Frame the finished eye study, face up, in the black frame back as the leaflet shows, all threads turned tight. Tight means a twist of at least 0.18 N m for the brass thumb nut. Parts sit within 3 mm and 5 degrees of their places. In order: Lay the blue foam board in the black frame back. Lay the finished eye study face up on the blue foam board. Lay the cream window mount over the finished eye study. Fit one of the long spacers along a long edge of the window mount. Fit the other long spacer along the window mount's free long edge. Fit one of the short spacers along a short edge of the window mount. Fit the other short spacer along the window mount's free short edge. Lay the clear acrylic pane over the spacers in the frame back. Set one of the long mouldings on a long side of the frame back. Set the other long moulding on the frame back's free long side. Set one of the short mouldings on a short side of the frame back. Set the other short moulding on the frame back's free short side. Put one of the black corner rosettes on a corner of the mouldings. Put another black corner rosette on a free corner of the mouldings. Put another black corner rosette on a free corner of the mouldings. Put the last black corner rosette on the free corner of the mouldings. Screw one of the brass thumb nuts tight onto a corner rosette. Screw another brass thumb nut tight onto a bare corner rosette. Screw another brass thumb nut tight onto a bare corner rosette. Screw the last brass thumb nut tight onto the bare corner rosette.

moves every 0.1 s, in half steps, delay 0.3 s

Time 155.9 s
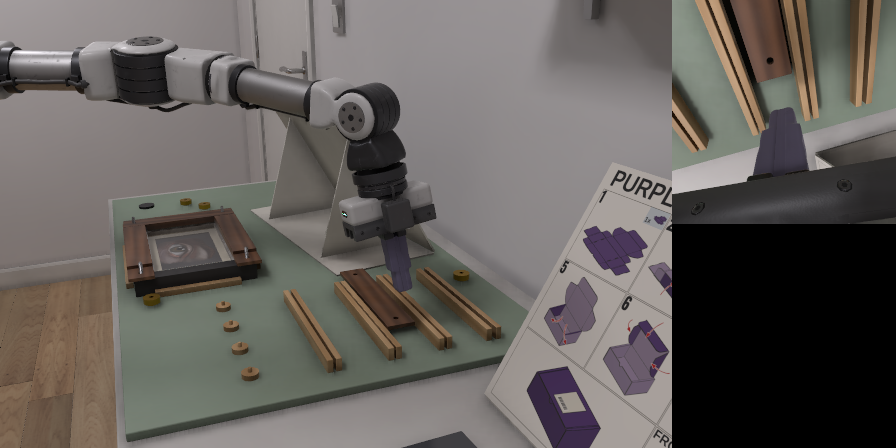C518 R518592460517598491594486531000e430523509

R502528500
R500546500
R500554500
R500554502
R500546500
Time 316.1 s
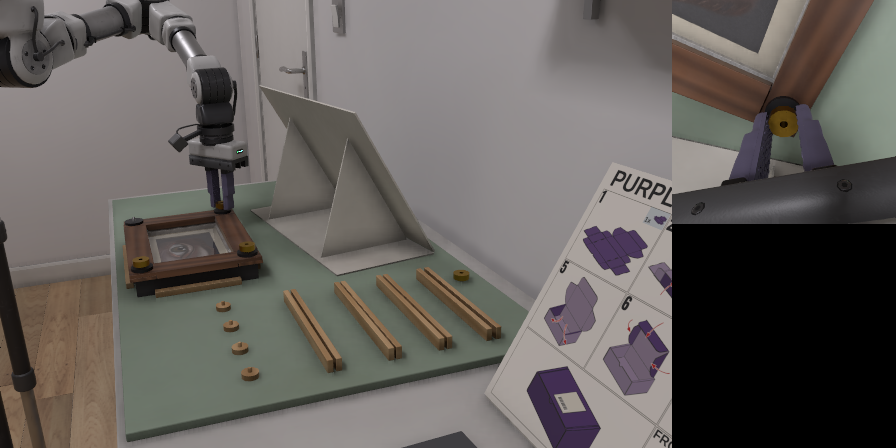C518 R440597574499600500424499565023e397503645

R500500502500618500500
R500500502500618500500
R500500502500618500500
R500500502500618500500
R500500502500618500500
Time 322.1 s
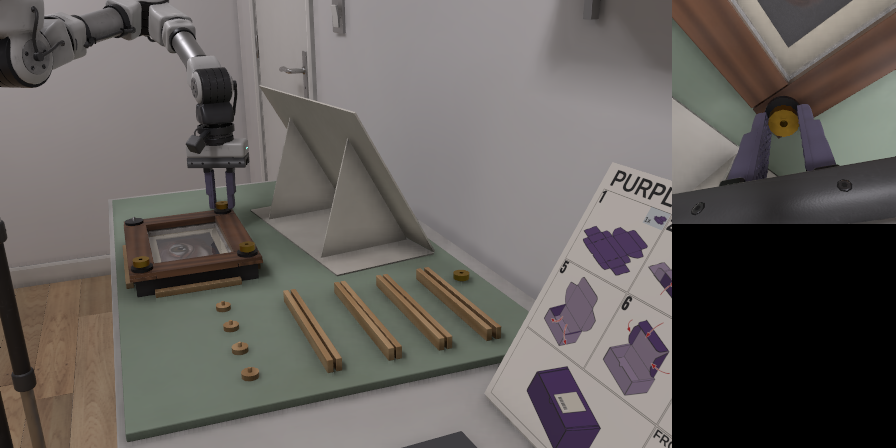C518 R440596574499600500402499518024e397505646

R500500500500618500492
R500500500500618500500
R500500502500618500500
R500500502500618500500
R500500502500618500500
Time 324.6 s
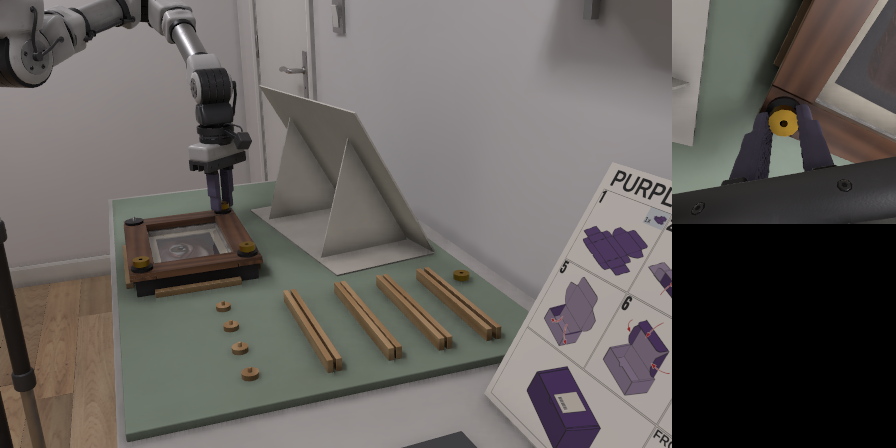C518 R440597574499600500438499422023e398497643

hold
hold
R500500500500500500500
hold
hold
R500500500500454500500
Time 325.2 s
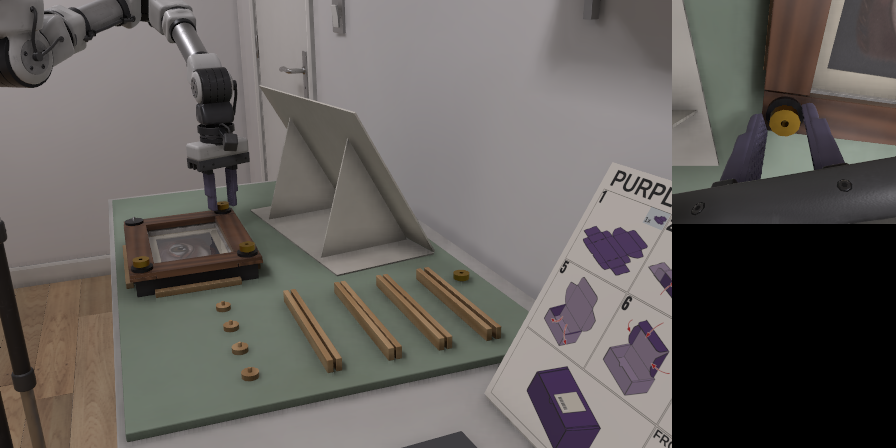C518 R440596574499600500422499437033e398497643

R500500500500408500500
R500500500500384500500
R500500500500382500500
R500500500500382500500
R500500500500382500500
R500500500500382500500
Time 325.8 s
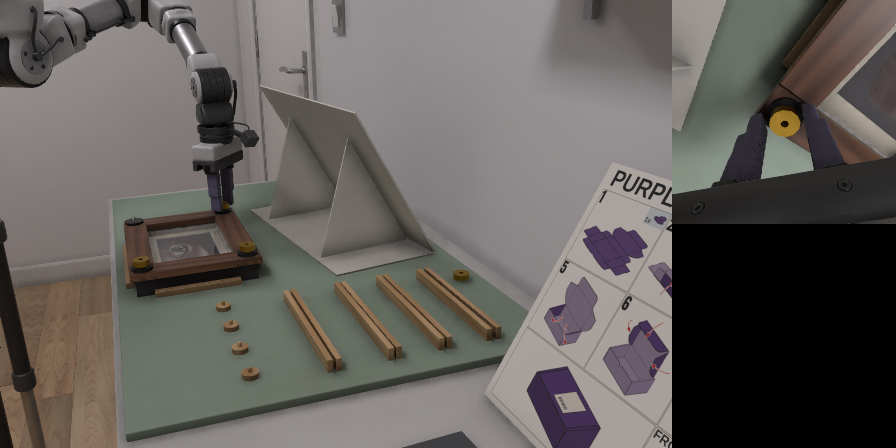C518 R440596574499600499473499404033e398497643

R500500500500382500500
R500500500500382500500
R500500500500382500500e497512506
R500500500500382500500
R500500500500382498500
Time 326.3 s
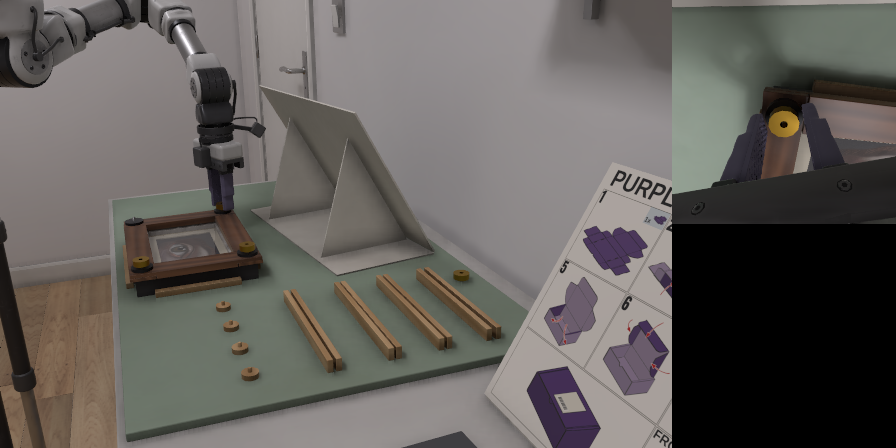C518 R440596574500600500569500428033e398497643

R500500500500382498500
R498500500500382500500
R498500500500382500500
R500500500500382500500
R500500500500382500500
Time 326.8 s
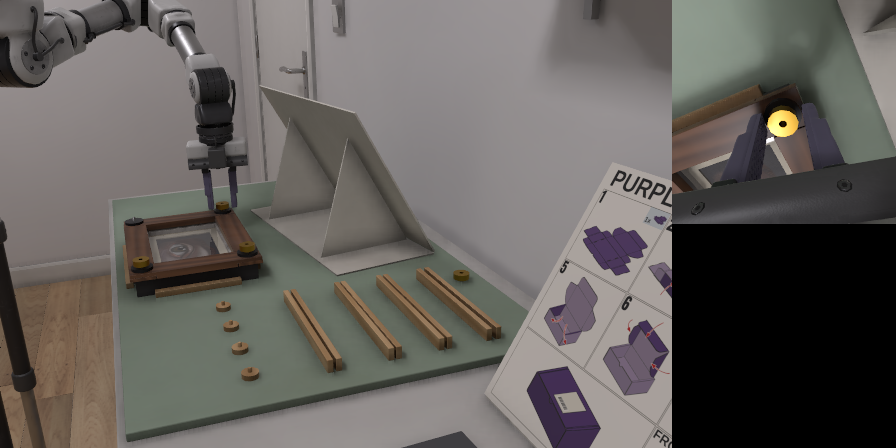C518 R440596574501600500597499524033e398499644

R500500500500382500500
R500500500500382500500
R500500500500382500500
R500500500500382500500
R500500500500382498500
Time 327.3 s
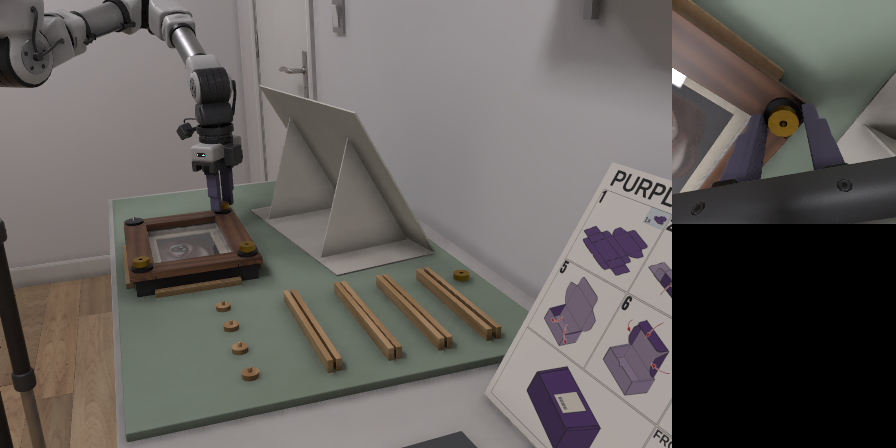C518 R440596574500600501529499596033e398501644

R500500500500382500500
R500500500500382500500e495516507
R500500500500382500500
R500502500500382500492
R500500500500382500500
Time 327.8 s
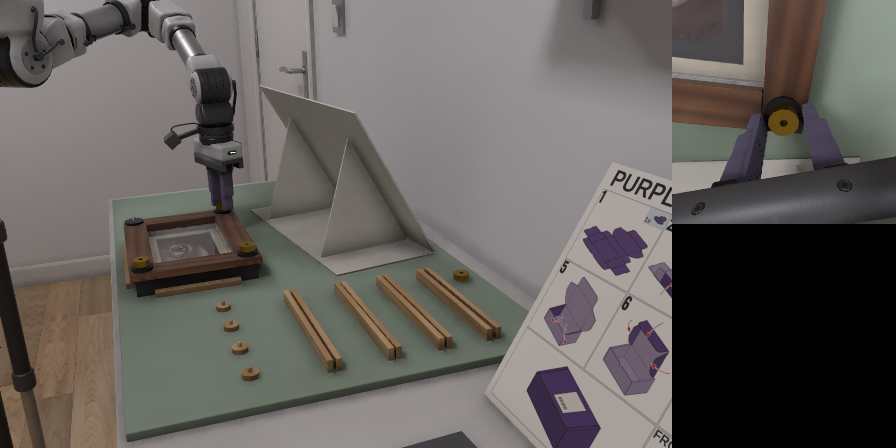C518 R440596574499600500432499573033e397502645

R500500500500398500500
R500500500500476500500
R500500500500560500500
R500500500500608500492
R500500500500616500500
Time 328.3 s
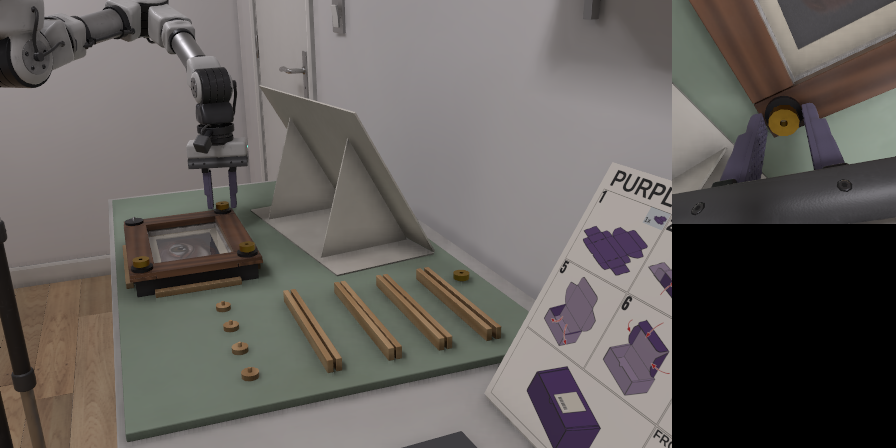C518 R440596574499600500401499487031e396505646

R500500500500618500500
R500500500500618500500
R500500500500618500492
R500500502500618500500
R500500502500618500500
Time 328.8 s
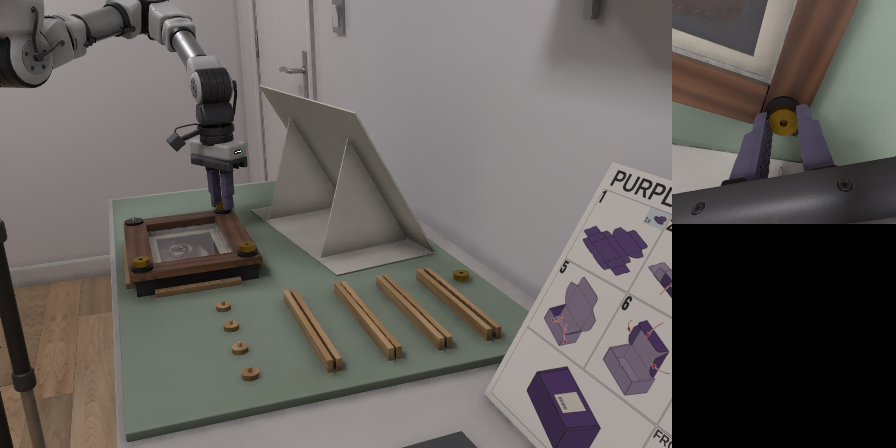C518 R440597574499600500431499572023e397504645

R500500502500618500500
R500500502500618500500
R500500502500618500500
R500500502500618500500
R500500502500618500500
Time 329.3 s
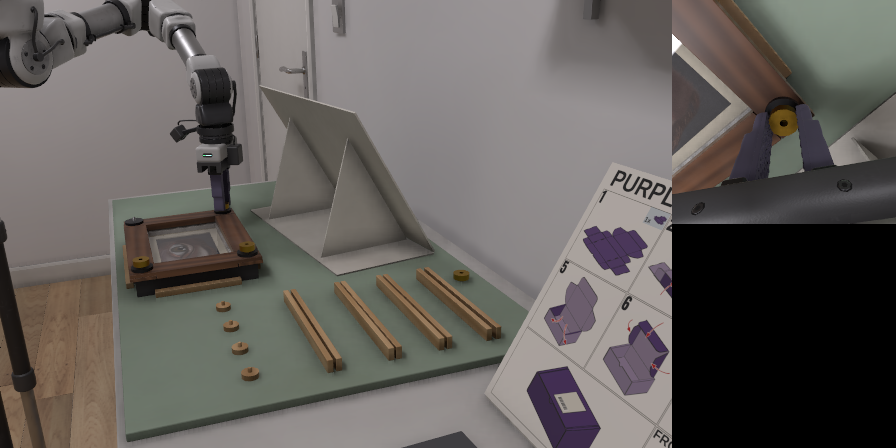C518 R440597574500600500527500596023e398502645

R500500502500618500500
R500500502500618500500
R500498502500618500500
R500498502500618500500
R502498502500618500500
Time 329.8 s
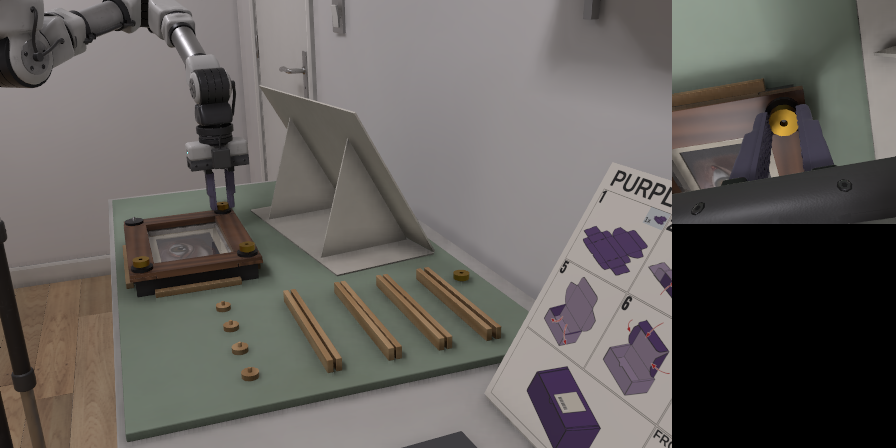C518 R440597574500600500597500525023e398500644

R502498502500618500500
R502498502500618500500
R502498502500618500500
R502498502500618500500
R502498502500620500500
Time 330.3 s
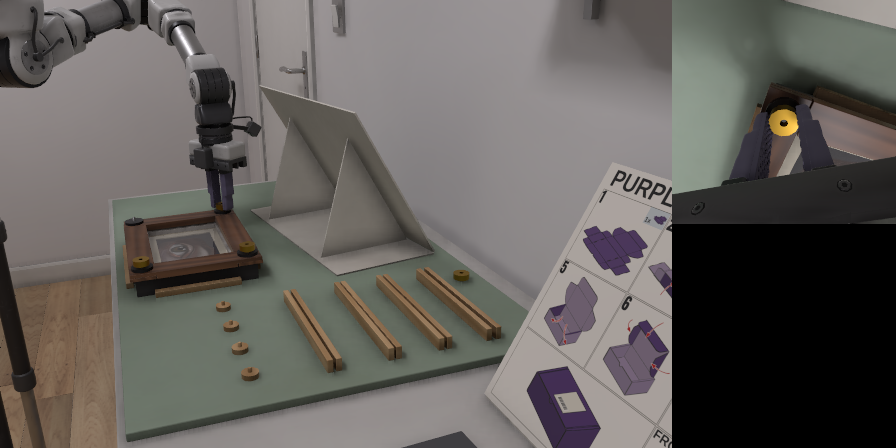C518 R440597574500600499571499429023e398498644

R502498500500620498500
R500498500500614498500
R500498500500576500500
R500498502500532500492
hold
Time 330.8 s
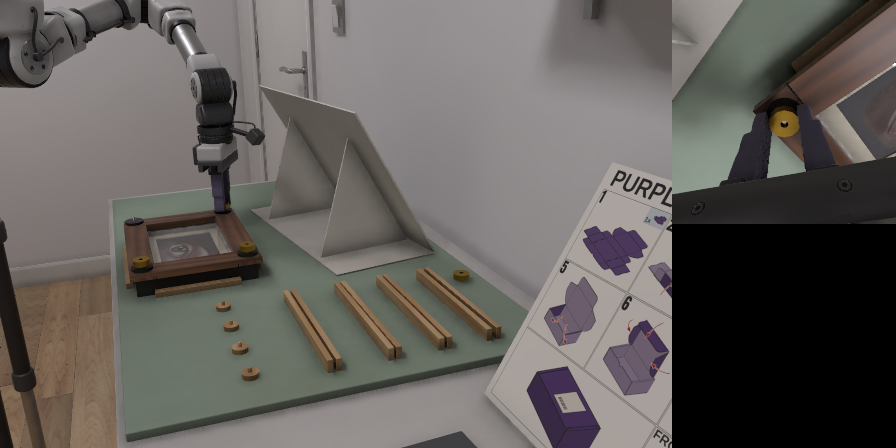C518 R440597574500600499476499403025e398498643

hold
hold
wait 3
R500500500500546500500
R500500500500584500500
R500500502502568500500
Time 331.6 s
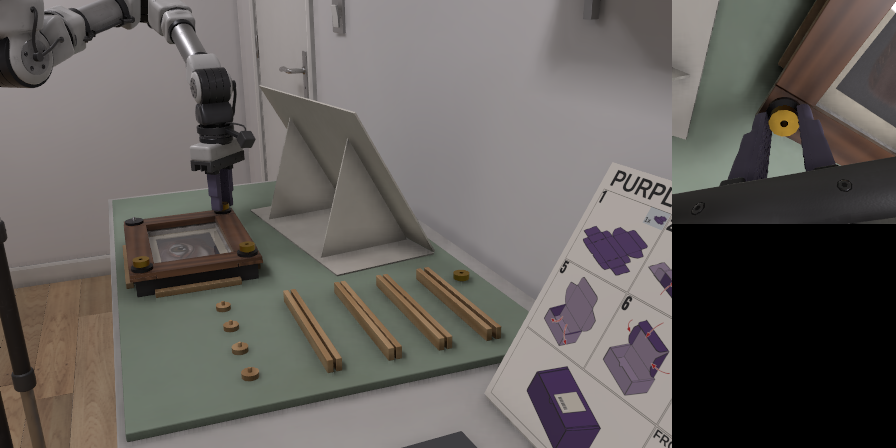C518 R440597574500600499454499411025e398497643

R500500502502528500500
R500500500500508500500
hold
hold
R500500500500502500510
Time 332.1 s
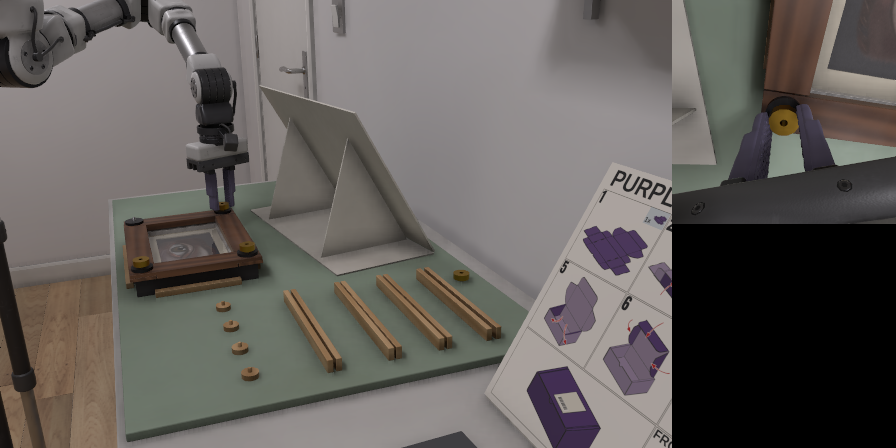C518 R440597574499600500423499436024e398497643

R500500500500502500509
hold
hold
R500500500500494500500
R500500500500462500500
R500500500500426500500
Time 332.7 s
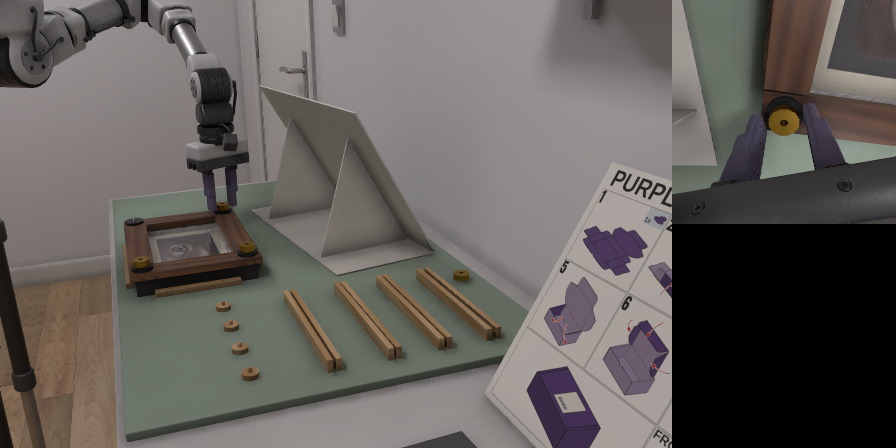C518 R440597574499600499423499437034e398497643

R500500500500406500500
R500500500500402500500
R500500500500402500500
R500500500500402500500
R500500500500400500500
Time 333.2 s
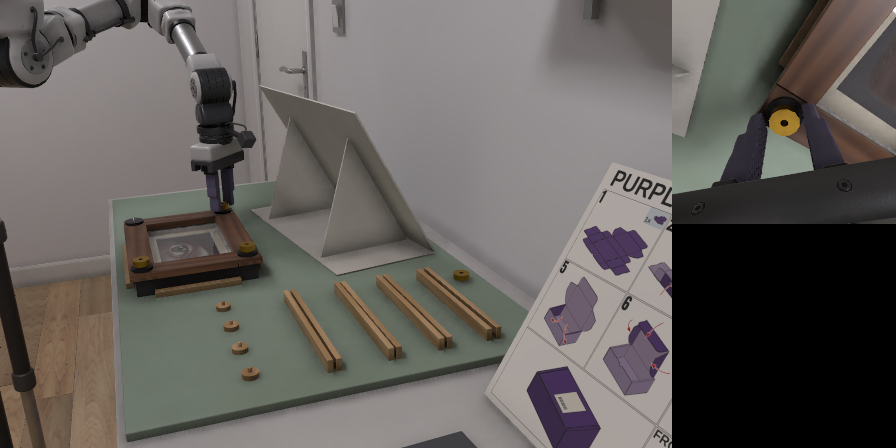C518 R440597574500600499464499407033e398497643

R500500500500400500492
R500500500500402500500
R500500500500412500500
R500500500500466500500
R500500500500526500492
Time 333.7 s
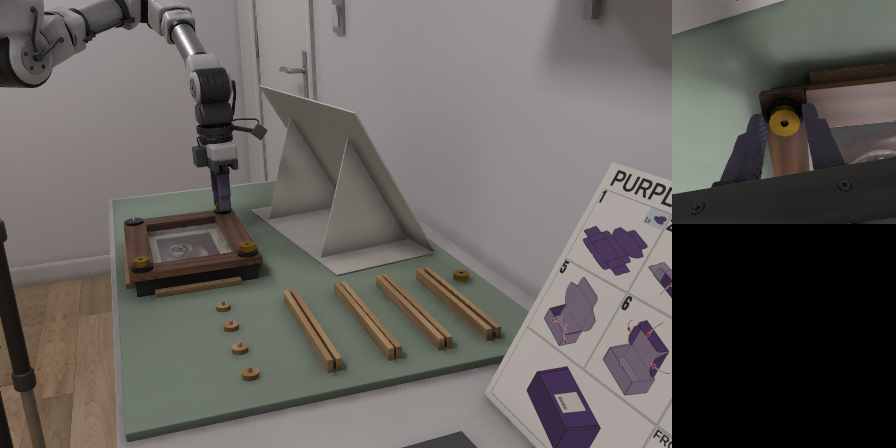C518 R440597574500600500549500413033e398498643

R500500500500560500500
R500500500500564500492
R500500500500544500500
hold
hold
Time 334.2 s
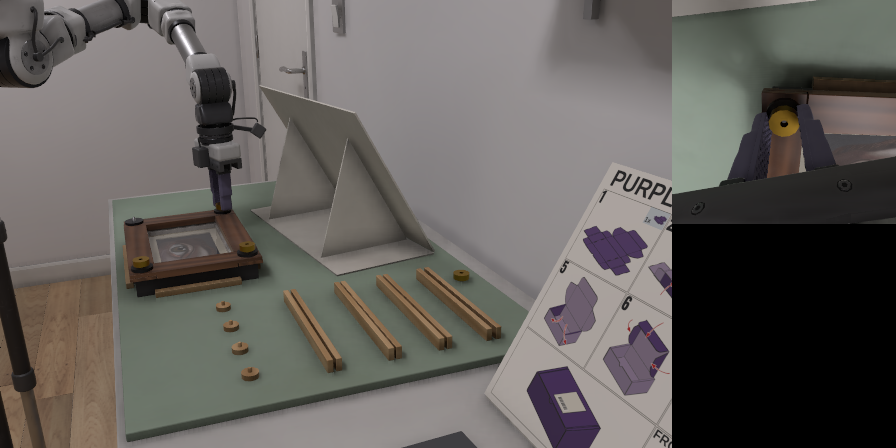C518 R440597574500600500550500413025e398498643

hold
R500500500500546500500
R500500500500584500500
R500500500500570500500
hold
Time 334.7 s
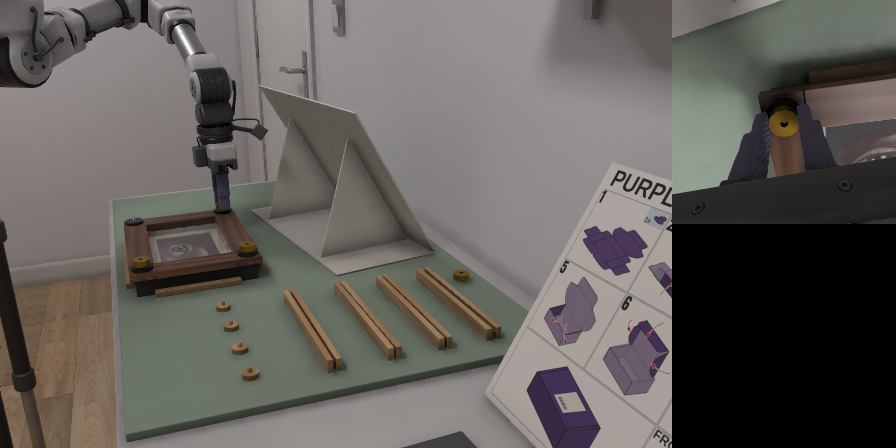C518 R440597574500600499536499407025e398497643

hold
R500500500500504500500
hold
hold
R500500500500502500513
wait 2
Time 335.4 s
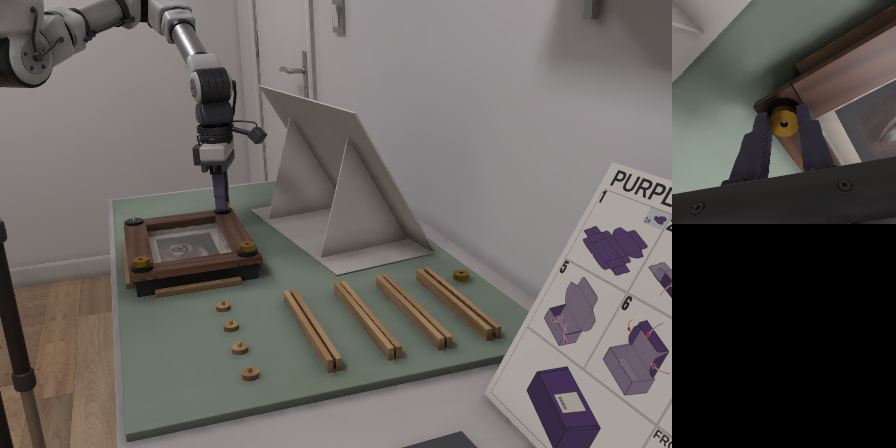C518 R440597574500600499499499400023e398497643

hold
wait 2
R500500500500494500500
R500500500500462500500
R500500500500424500500
R500500500500404500500
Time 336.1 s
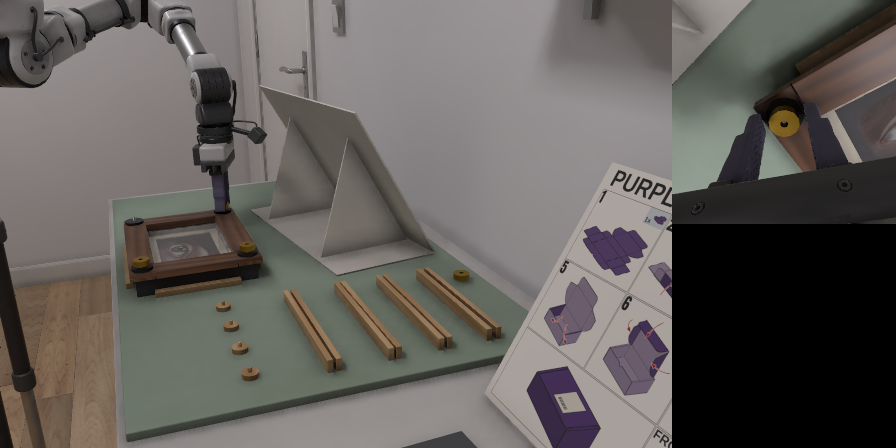C518 R440597574500600499498499400036e398497643

R500500500500400500500
R500500500500400500500
R500500500500400500500
R500500500500400500500
R500500500500406500500
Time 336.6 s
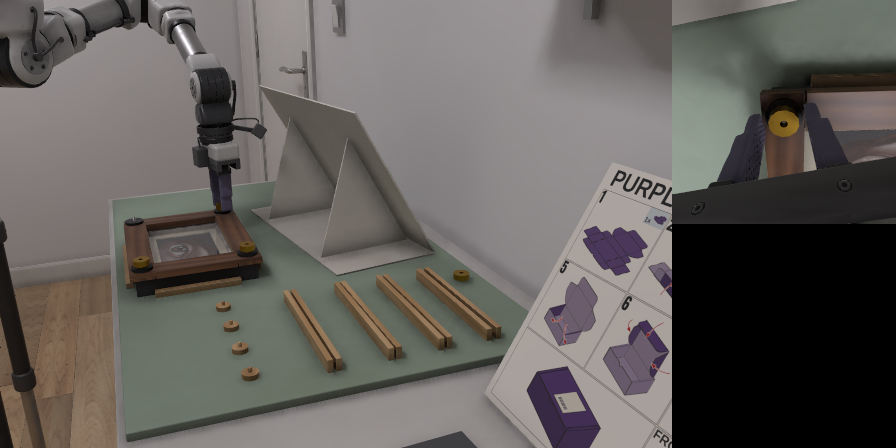C518 R440597574500600500556500417036e398497643

R500500500500438500500
hold
hold
hold
R500486500
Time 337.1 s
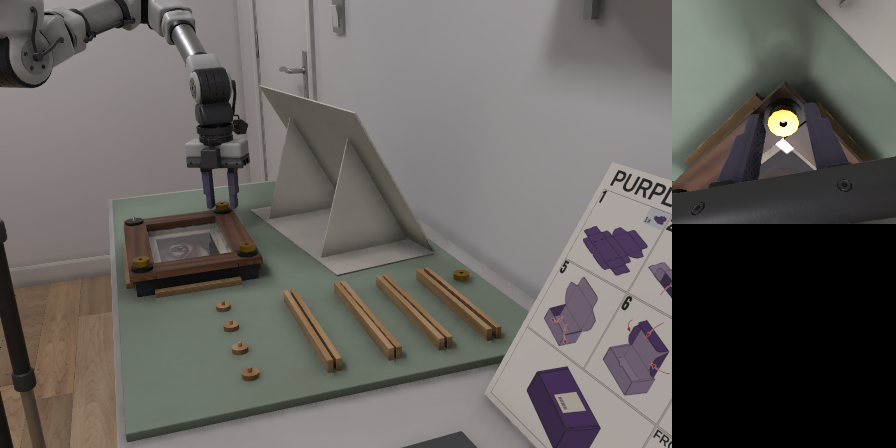C518 R440596574500600500598500481036e398498643

R500470500500500500510
R500454500
R498450500
R498466500
R500486500
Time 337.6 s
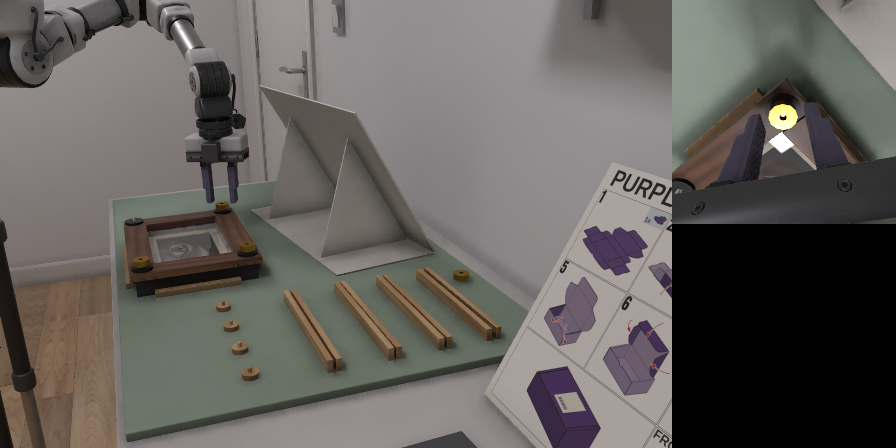C518 R440593574500600500599500483036e397496643

hold
hold
hold
hold
B500499500
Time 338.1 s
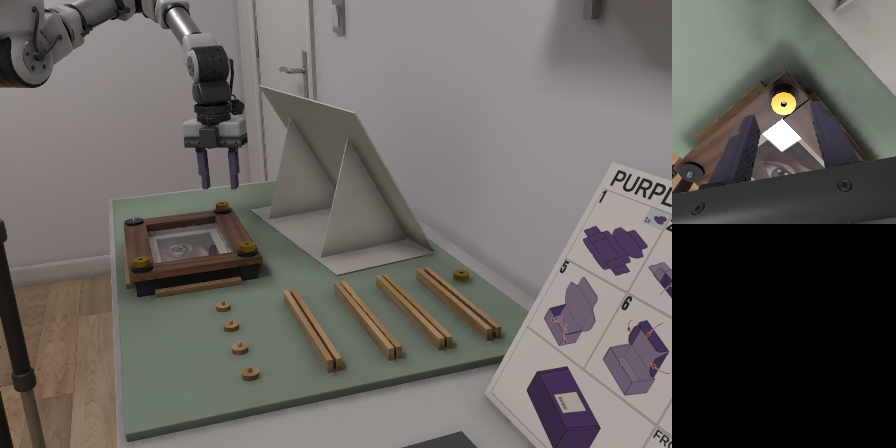C518 R440587574500600500599500483046e395492643

B499497501
B499494502
R500500500 B498491504
B497487505
B497484506
B496481507
B496478508
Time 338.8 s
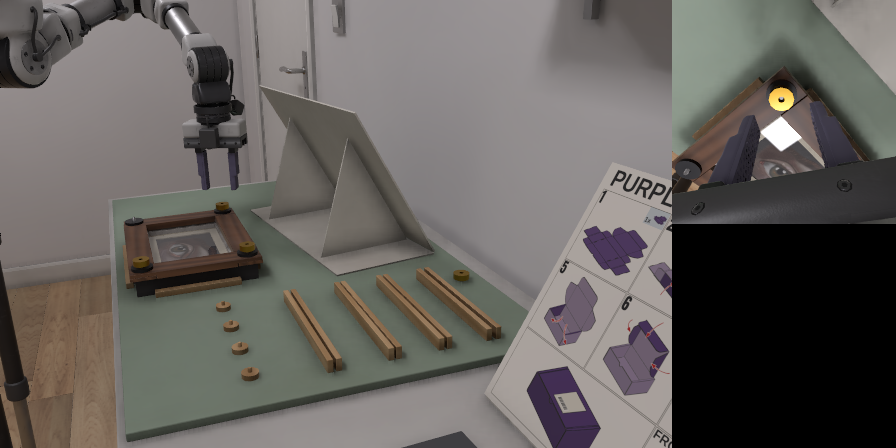C518 R440587573500600500599500484046e394492642

B495475509
B495472510
B494470511
B494467513
B493465514
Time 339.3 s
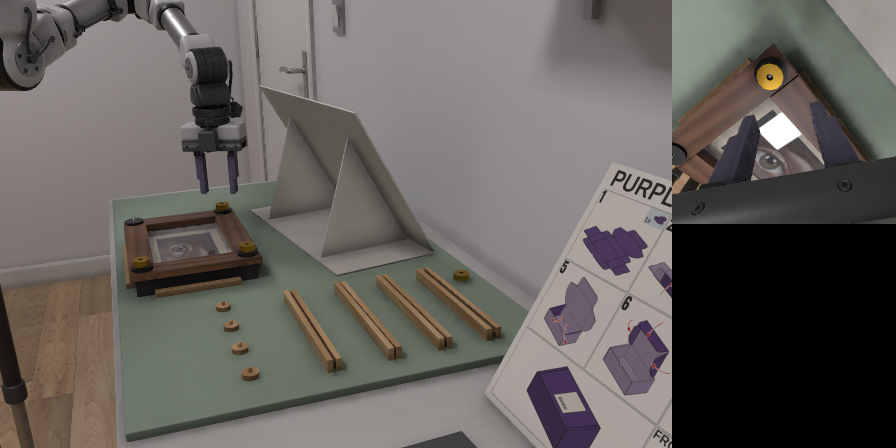C518 R441587566500600500599500486046e393492634

B493462514
B492461514
B492459515
B492457516
B492455517
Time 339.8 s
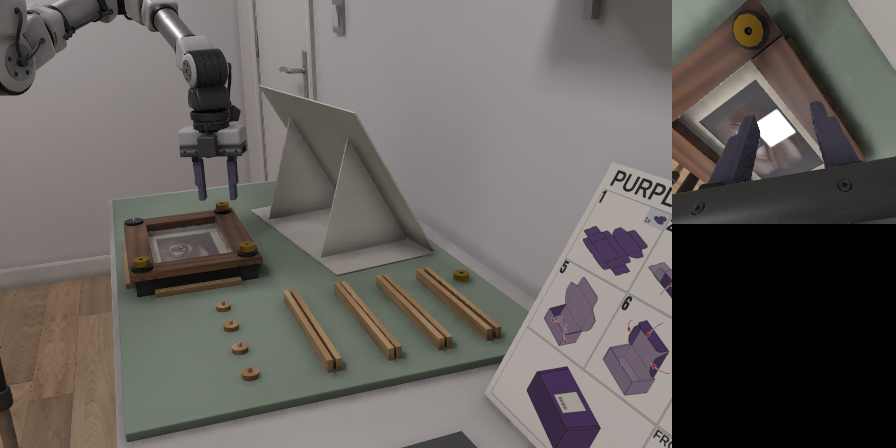C518 R442587554500600500600500491046e391492621

B491454517
B491454517
B491453518
B491452518
B491452518
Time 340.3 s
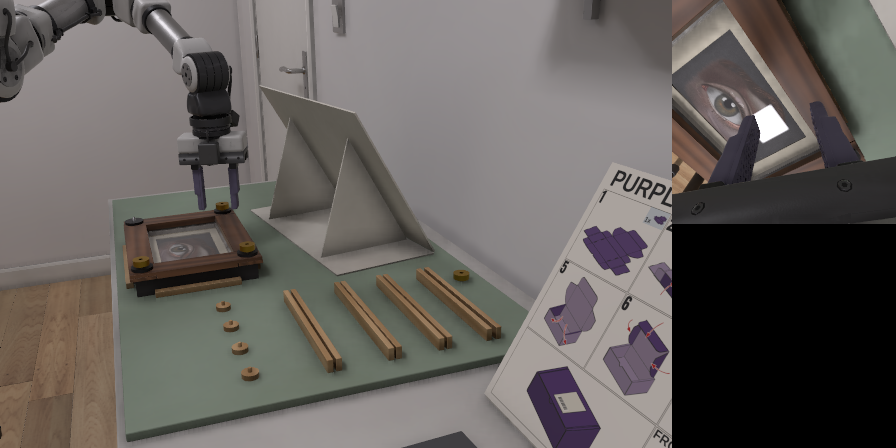C518 R444587540500600500600500497046e390492604

B491452518
B491452518
B491452518
B491453517
B491454517
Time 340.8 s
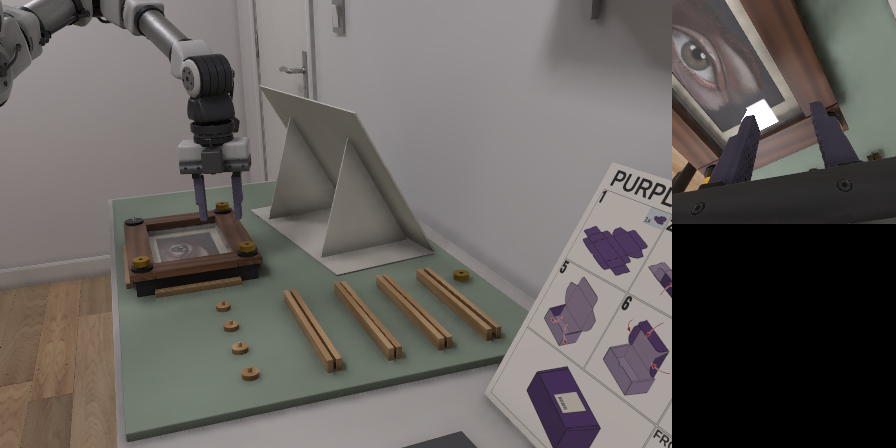C518 R448587525500600500600500503046e389492585

B491455517
B492456517
B492457516
B492459515
B492461515
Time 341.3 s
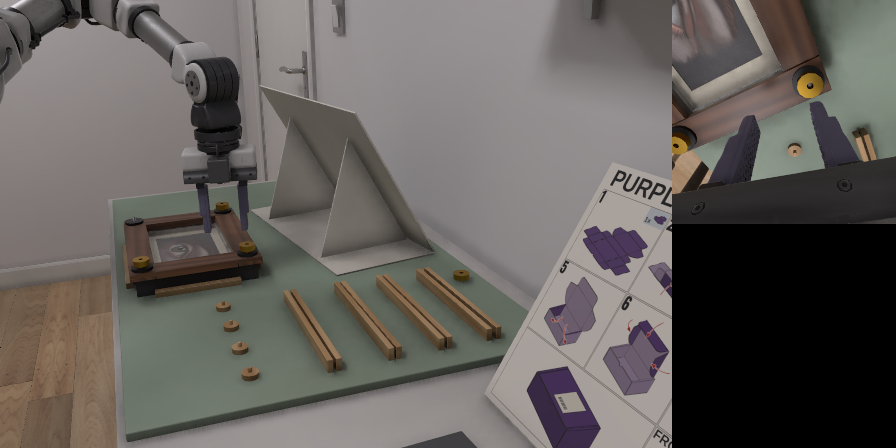C518 R452587510500600500600500509046e390492566

B493463514
B494465513
B494467512
B494470511
B494473510
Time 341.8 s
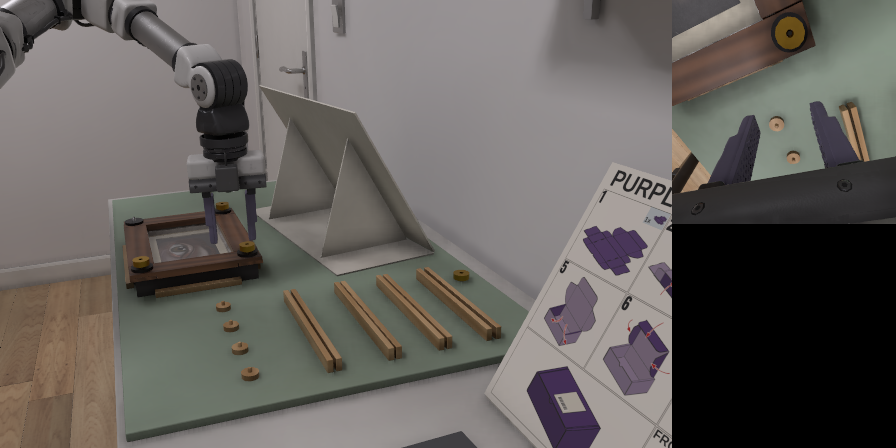C518 R457587498500600500599500515046e392492550

B495476509
B496479508
B497481507
B497484506
B497488505
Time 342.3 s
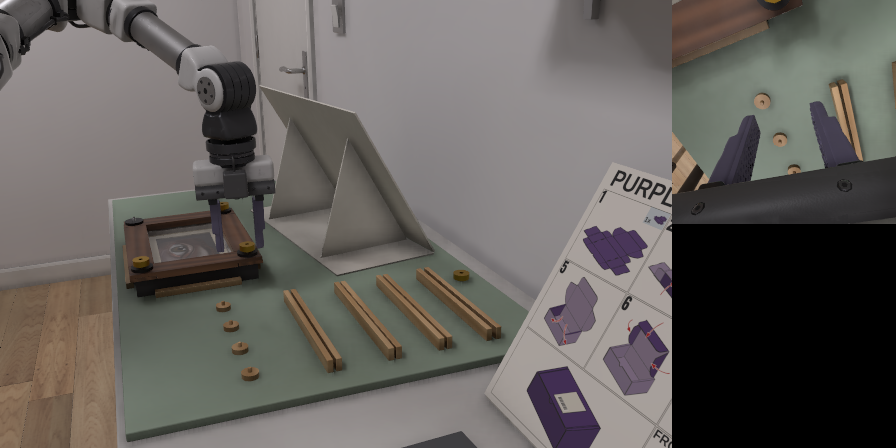C518 R460587489500600500598500518046e393492539

B498492503
B499495502
hold
hold
hold
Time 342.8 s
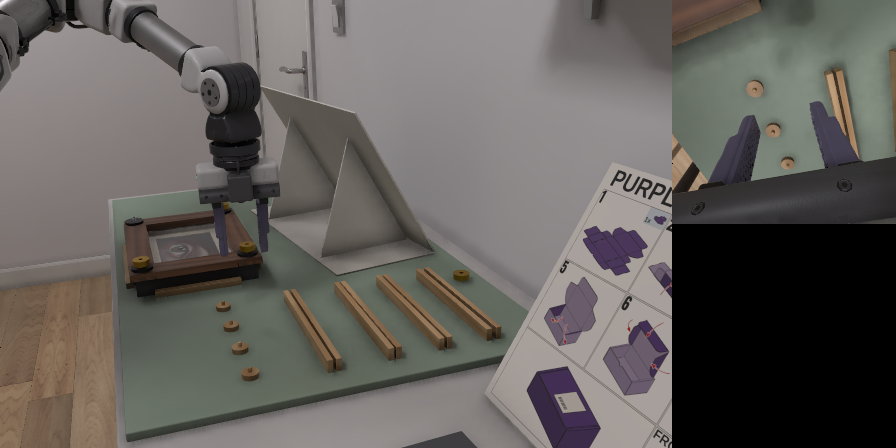C518 R462587485500600500598500520046e394492533

R513502504500496500500
R531504507500490500500
R559508512500482500500
R582512518500474500500
R600516523500470500500
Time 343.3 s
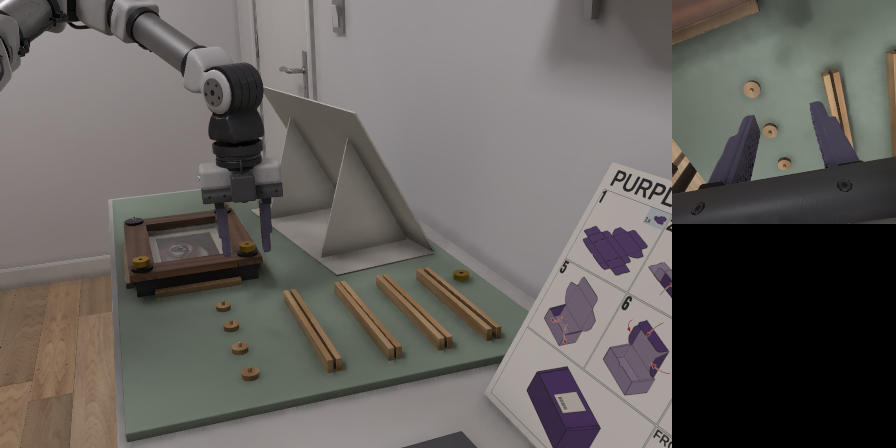C518 R464587486500600500598500522046e395492533

R607516524500468500500
R609516527500466500500
R607514526500466498500
R607514524500466498500
R609516525500468498500
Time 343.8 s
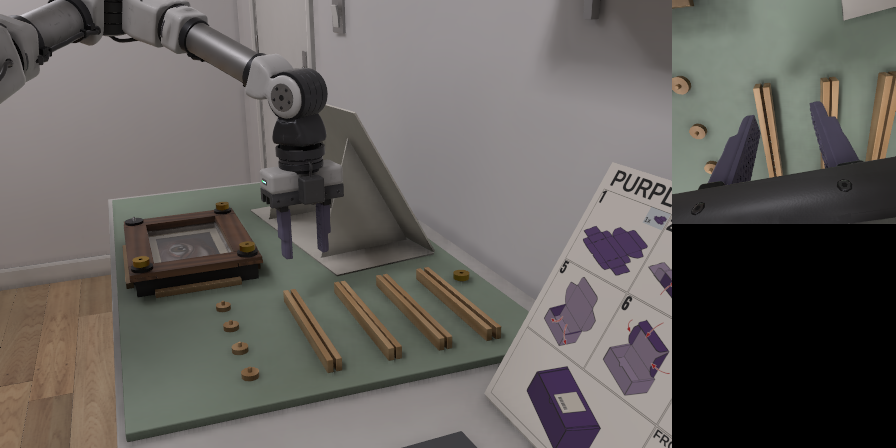C518 R486591491499600500589501545046e411498531

R609516525502468498500
R607516526502466500500
R609514525500466498500
R609514527500466498500
R605514524500468498500
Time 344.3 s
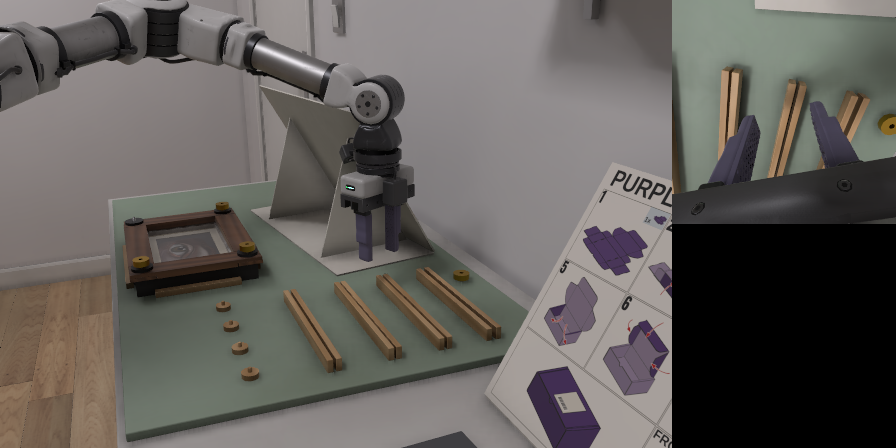C518 R514595497499600500572501569046e431507524

R596514522500472498500
R572510516500478498500
R547506512502486498500
R523502506502494498500
hold
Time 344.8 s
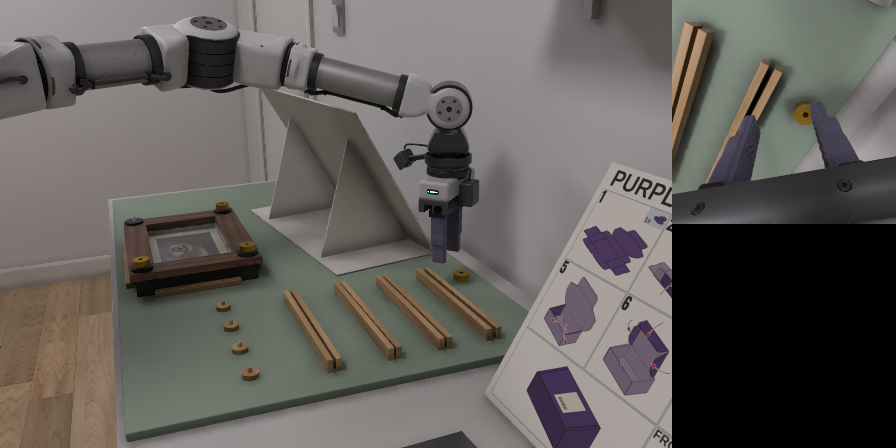C518 R540599504499600499551501586046e451517509

hold
R500500502500500500500
hold
hold
R502514498
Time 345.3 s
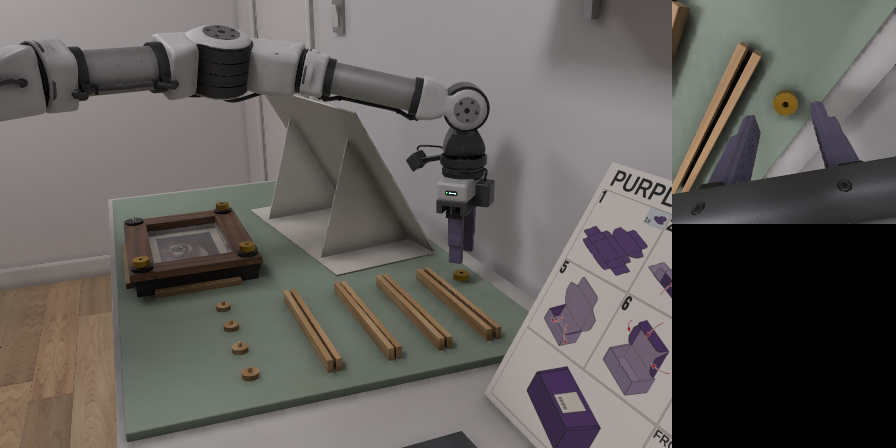C518 R544599505499600500547500588046e457520503

R502528498
R502538500
R502536502
R500530500
R500522500
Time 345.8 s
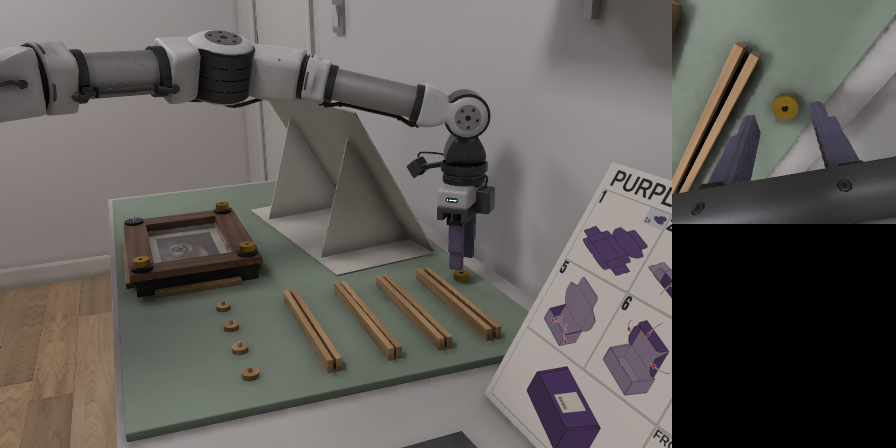C518 R544603505499600500547501588046e457522502

R500512500
hold
hold
R500500500500500500460
R500500500500500500460
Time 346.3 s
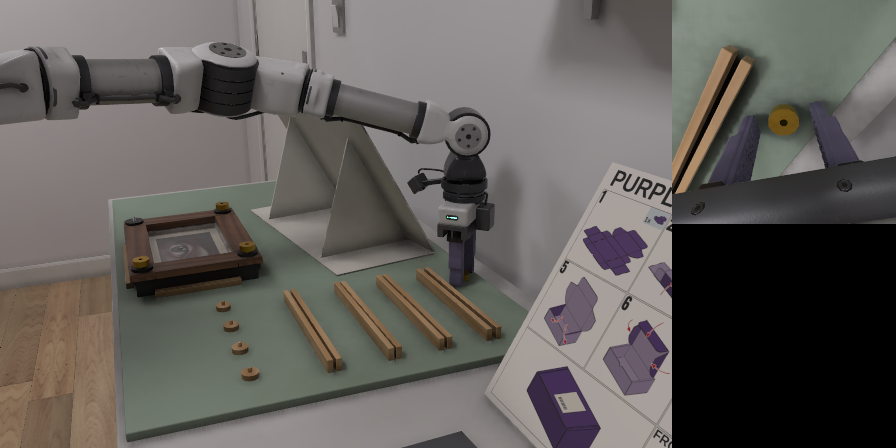C518 R544609505499600500547501588046e458526501

R500500500500500500460
hold
R500500500500500500461
hold
hold
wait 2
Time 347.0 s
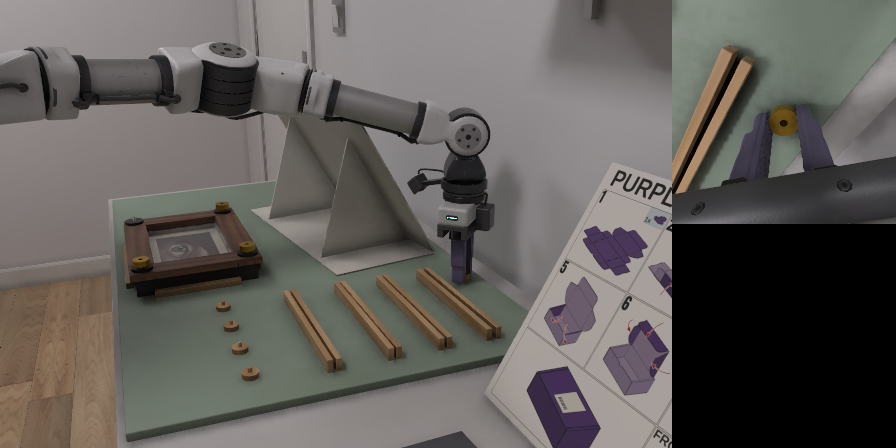C518 R544609505499600500547500588023e458526501

hold
R500484500
R500468500500498500500
R495446503500496498500
R488432508500492500500
R477422514500482500500
R466416519500474500500
R457412525500468500500
R451410528498462502500
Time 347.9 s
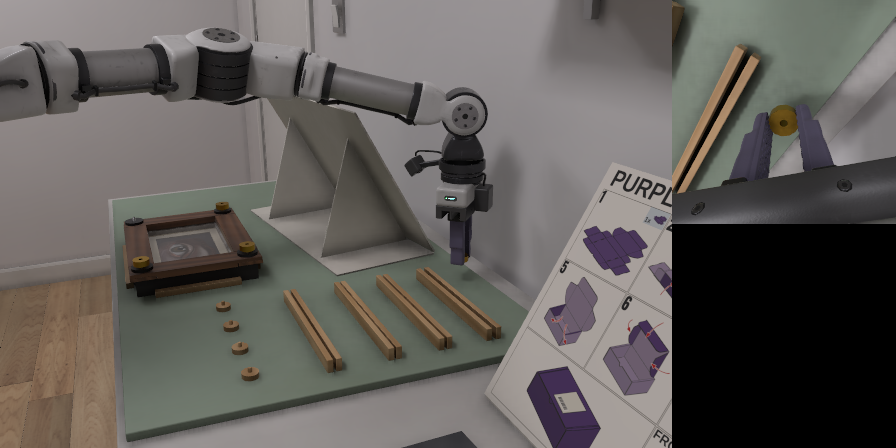C518 R543599506500600500544500590023e456520504

R448410530498460502500
R446410531500460502500
R446410531500460500500
R448410530500460500500
R448408530500460500500
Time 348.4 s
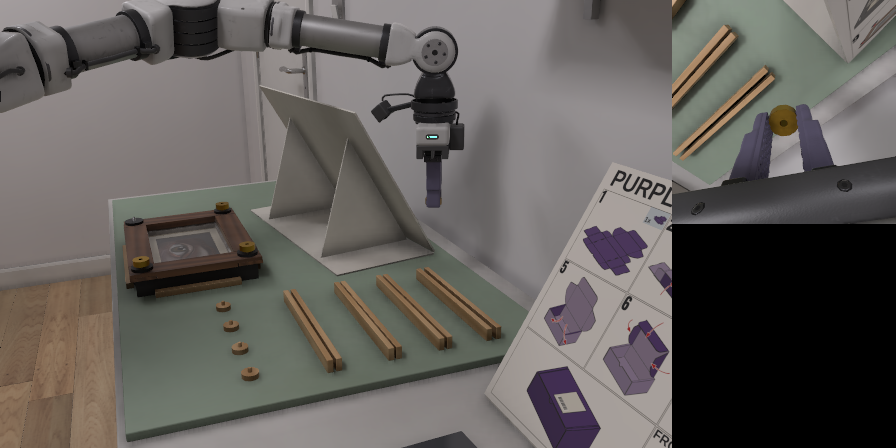C518 R533577512500600500516500599023e444505514

R448410530500460502500e449458516
R448410530500460502500e448476520
R448414532500460502500e450484520
R444424531500460500500e448482520
R440438530500460500500e444488521
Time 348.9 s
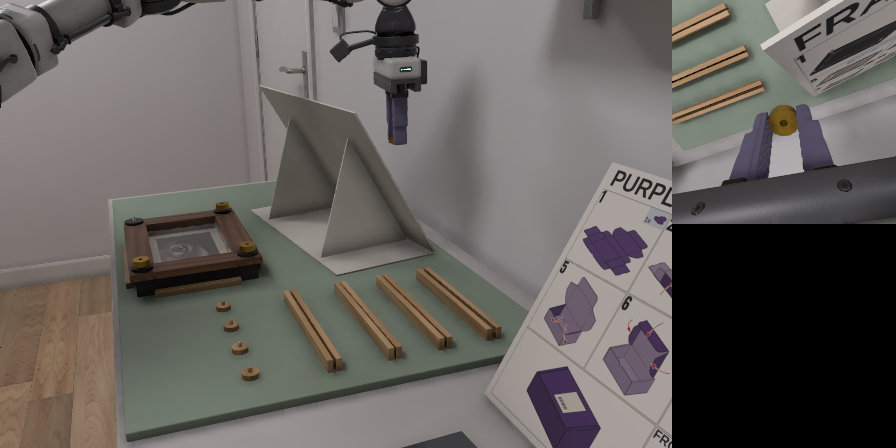C518 R519554520500600500480500598023e429490520

R432460529500460502500e438490520
R428480530500460502500
R420506529500460502500e423504525
R416524528498462500500e416522530
R410540529498462500500e410524527
